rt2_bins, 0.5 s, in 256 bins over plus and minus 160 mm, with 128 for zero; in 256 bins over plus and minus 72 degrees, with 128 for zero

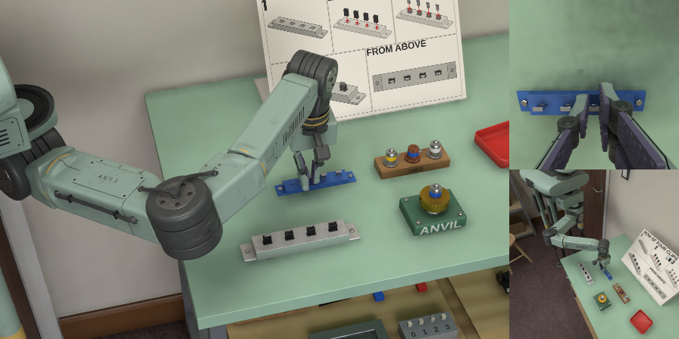R 700 -137 37, 2 6 -100, -96 27 -1, 11. Base. Camera 86 -1140 1121, 33 66 -67, 88 -47 -3

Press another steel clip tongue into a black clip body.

0 128 127 137 128 128 128 241 128 128 128
